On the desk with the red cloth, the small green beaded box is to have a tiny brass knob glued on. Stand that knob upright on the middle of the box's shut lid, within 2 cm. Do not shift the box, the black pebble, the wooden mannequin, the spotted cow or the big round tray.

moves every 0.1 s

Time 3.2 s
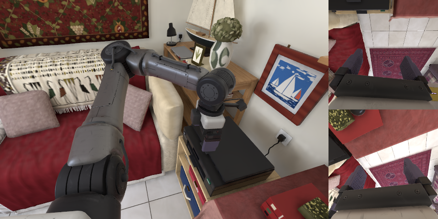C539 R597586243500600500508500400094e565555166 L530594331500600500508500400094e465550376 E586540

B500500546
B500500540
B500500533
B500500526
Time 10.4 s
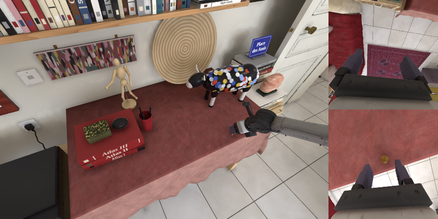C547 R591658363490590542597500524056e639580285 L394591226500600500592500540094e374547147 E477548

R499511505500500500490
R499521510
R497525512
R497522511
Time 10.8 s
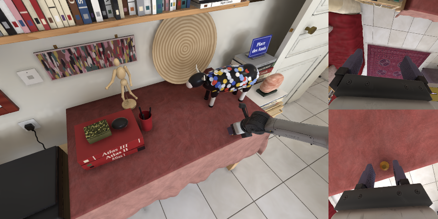C547 R590666367490590542597500524046e636583288 L394591227500600500592500540094e374547147 E477548

R499518508
R500512506
R500506503
hold
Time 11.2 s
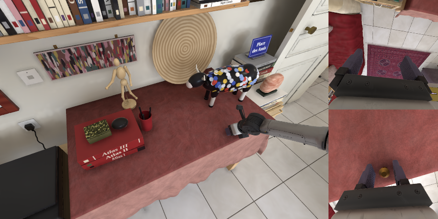C547 R589671369490590542597500524046e632586291 L394591226500600500592500540094e374547147 E477548

R500500500
R500500500500500501460
R500500500500500501460
R500500500500500500460
hold
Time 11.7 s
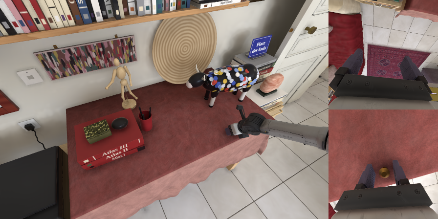C547 R589671369489590542597500524046e632586291 L394591226500600500592500540094e374547147 E477548

hold
R500500500500500500461
hold
hold
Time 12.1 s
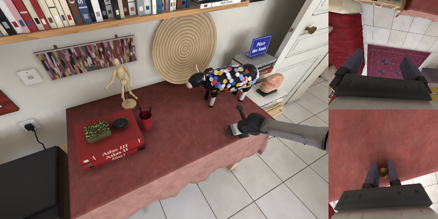C547 R589671369489590542597500524024e632586291 L394591226500600500592500540094e374547147 E477548

hold
hold
R499487500
R497473500
R493461500
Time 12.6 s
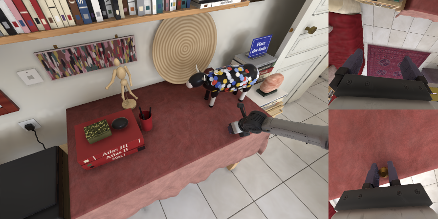C547 R589667369489590543597500524024e634584290 L394591226500600500592500540094e374547147 E477548

R486455498
R477453497
R469456497
R462462497500498500500e493491509
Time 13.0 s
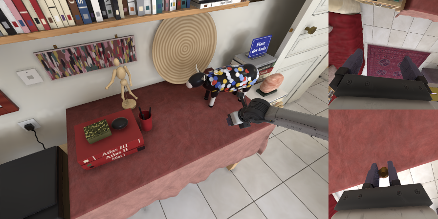C547 R580646368489590542597500524024e636579289 L394591226500600500592500540094e374547147 E477548

R456467496500497500500e488492514
R452473495500496500500e484495517
R451477494500495500500e480496520
R448481494500494500500
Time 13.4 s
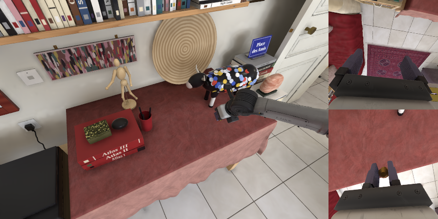C547 R560634365487590542596500530024e629577296 L394591226500600500592500540094e374547147 E477548

R447484495500494500500
R447486495500494500500
R447486494500494500500
R447486494500493500500
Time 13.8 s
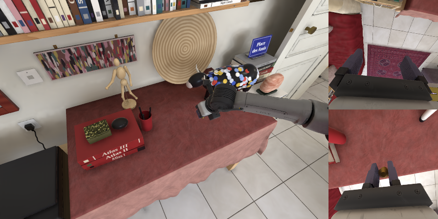C547 R538627363484590541593500538024e617576306 L394591226500600500592500540094e374547147 E477548

R447487494500493501500
R447487494500493501500e463493520
R446486494500493500500
R447486494500492500500
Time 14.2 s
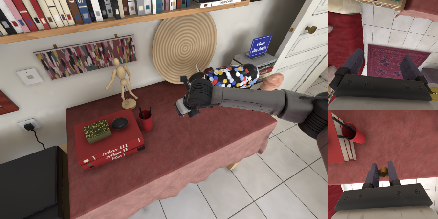C547 R515621360479590539588500547024e601573314 L394591226500600499592500540094e374547147 E477548

R447486494500492500500
R447487494500493500500
R446486494500493500500
R447486494500493500500
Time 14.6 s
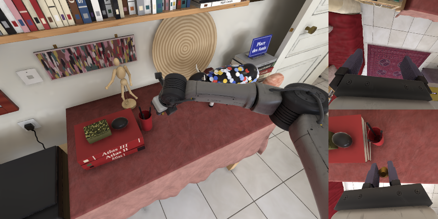C547 R495616358476590536583500556024e583571319 L394591226500600500592500540094e374547147 E477548

R447486494501493500500
R447487494501493501500
R447487493500493501500
R447486494500493500500
